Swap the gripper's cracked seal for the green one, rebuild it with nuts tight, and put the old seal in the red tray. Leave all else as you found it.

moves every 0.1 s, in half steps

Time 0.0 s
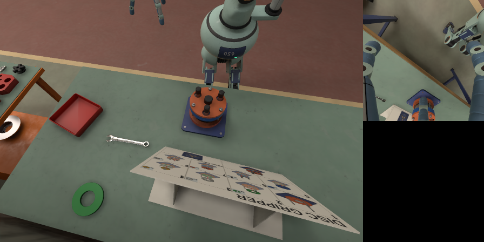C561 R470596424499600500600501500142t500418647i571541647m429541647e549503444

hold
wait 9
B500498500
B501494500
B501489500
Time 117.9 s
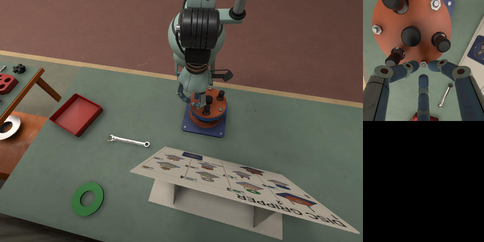C561 R509618330500600499447499416019t500483646i515509647m485509647e517515406

R500524500500542500500
R500528500498514499500t500505500i496497500m504498500
R500518500
R500506500500500500500t500505500i496498500m504497500
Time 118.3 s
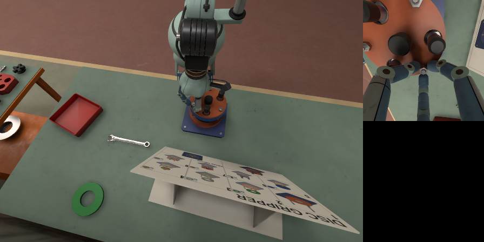C561 R509623329500600499426499433014t500486647i513507647m487508647e517516405

Rt500499500i495498500m502499500
Rt500503499i496498498m504497498
Rt500506497i494496496m507496496
R499502502500492500500i494497496
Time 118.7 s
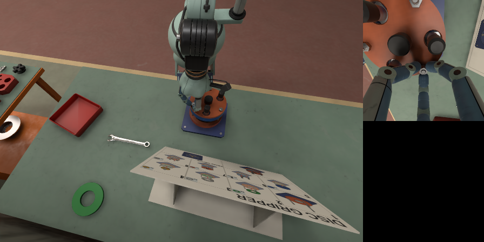C561 R509623329500600499427499432011t500487647i511506646m488507646e517516405

R499500502500454500500t500504498i496498498m504497498
R500500500500414500500m503497498
R500500500500396500500
R500500500500394500500i496496498m505499498
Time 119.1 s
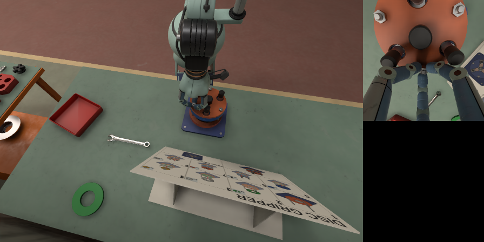C561 R509623330500600499481499402010t500487646i510508646m488505646e517516405

R500500500500394500500t500504498i496495497
R500500500500392500500i497493497m507500497
R500500500500392500500i498491497m507501498
R500500500500392500500m507502498
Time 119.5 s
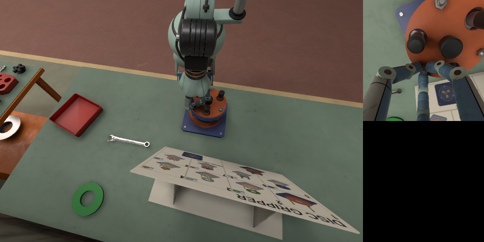C561 R509623330500600499558499418010t500488646i511505646m489506646e517516405

R500500500500392500500i496494497m506500498
R500500500500390500500
R500500500500392500500
R503500499500392500500i494498497m508500497
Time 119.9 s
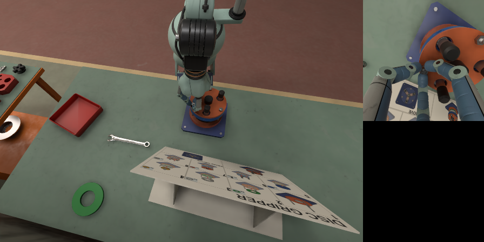C561 R509623330500600499599500486010t500488646i512504646m488507647e516516405

R503500499500390500500
R500500500498392499500i495499498m505497497
R500500500498392499500
R500500500499392502500i496495497
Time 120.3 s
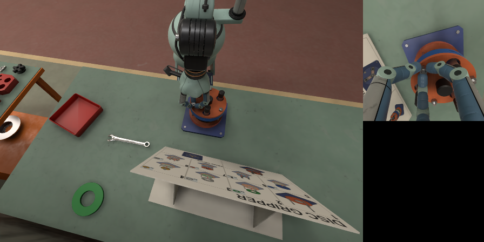C561 R509623330500600499578500563011t500487646i510508646m487505646e516516405

R502502501499390502500i497493497m508501497
R502500501500398500500
R500500500500436500500
Ri495496498m504498498
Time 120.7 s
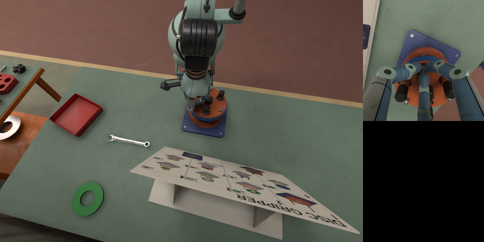C561 R509623330500600499530501595010t500487646i512505646m490507646e517516405

hold
hold
R500494500
R500490500
R500488500
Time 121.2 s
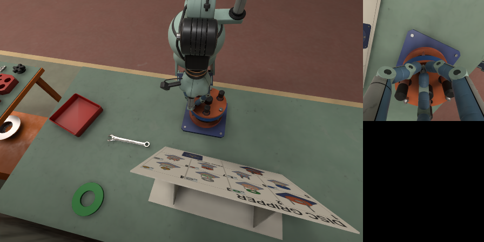C561 R509623330500600499531501595010t500487646i511506646m489507646e517516405

R500484500
R500486500m503498499
R500490500t500501500i498501499m501498500
R500494500t500501500i497501499m501498500
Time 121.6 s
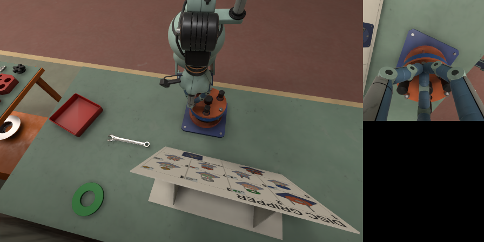C561 R509620330500600499531501595002t500491644i508502645m493505644e517515406

Rt500501502i498501502m500499502
Ri499500502
Rt500502501i498499501m501499501
Rt500504500i496498500m503498500
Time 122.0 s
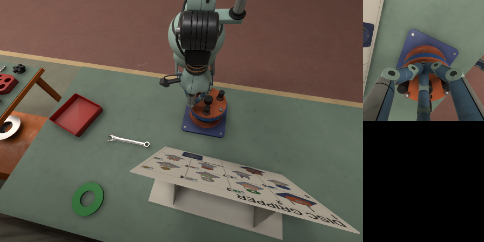C561 R509619330500600499531501595001t500491647i508504647m493505646e517515406

Rt500505500m504497500
Rt500503498i495498497m504497498
R500496500t500504498i494497497m505497497
R500484500t500500498i498499497m501499497
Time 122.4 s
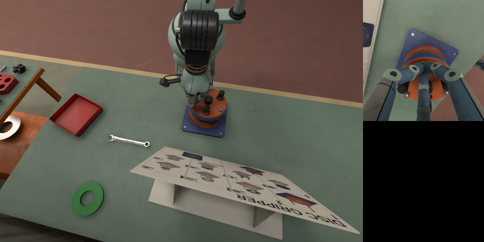C561 R509619330500600499531501595000t500492647i507504647m494504647e517515406

R500474500t500494499i505503499m495503499
R500472500t500490500i508505500m492504500
R500474500
Rm495503501
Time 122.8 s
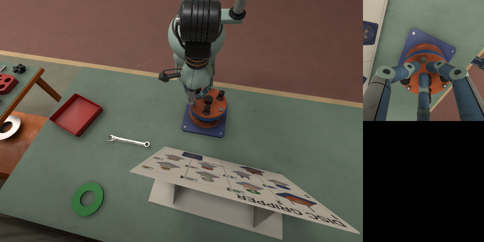C561 R509613330500600499531501595014t500484647i513507647m487507646e517514409

R500496500
hold
hold
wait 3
R500502500500542500500
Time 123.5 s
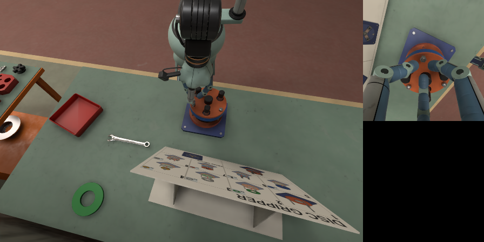C561 R509613330500600499531501595019t500482647i515508647m485509647e517514409

R500504500500584500500
R500506500500598500500
R500504500500600500500
R500504500500600500500
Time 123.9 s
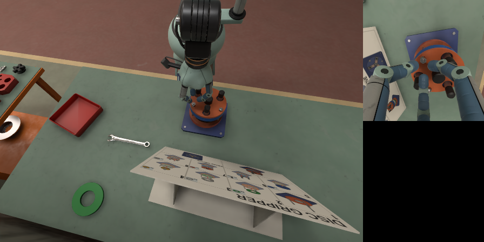C561 R509614330500600499584501554019t500482647i515509647m485509647e517514408

R500504500500600500500
R500506500500598500500
R500506500500598500500
R500504500500600500500
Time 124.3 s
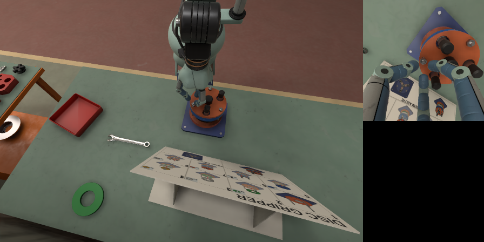C561 R509615330500600499598500483019t500482647i515509647m485509647e517514408

R500504500500600500500
R500504500500602500500
R500506500500600500500
R500506500500600500500
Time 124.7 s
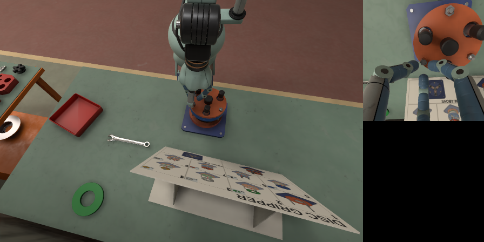C561 R509616330500600499560499420019t500482647i515509647m485509647e517514408

R500504500500600500500
R500504500500600500500
R500506500500600500500
R500506500498602499500
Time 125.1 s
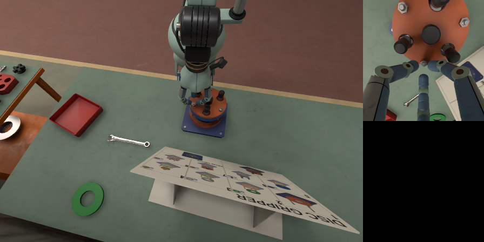C561 R509617330500600499489499401019t500482647i515509647m485509647e517515407

R500506500498598499500
R500510500500588500500
R500516500500572500500
R500524500500540500500
